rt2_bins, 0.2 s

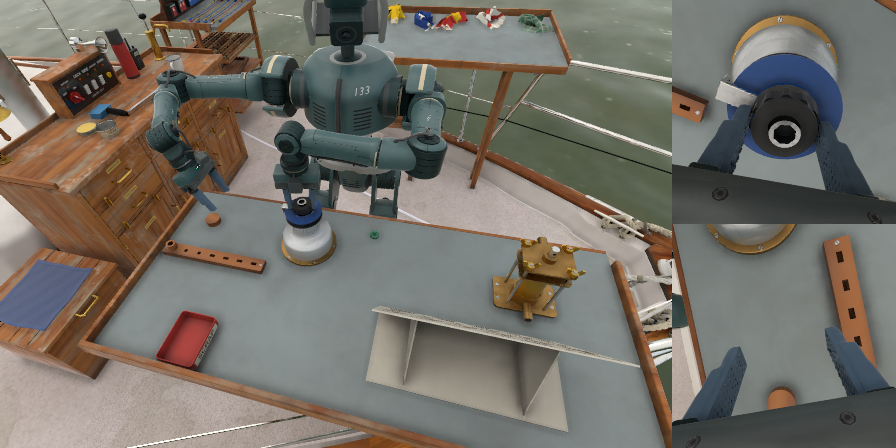R 409 -293 1060, 0 42 -91, 100 0 0, 69. L 388 -46 1066, 1 0 -100, -22 98 0, 55. Base. Camera 997 249 1724, -63 -21 -75, -26 96 -5

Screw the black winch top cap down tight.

0 128 128 128 128 128 128 94 128 128 128 128 128 106 146 128 128 128
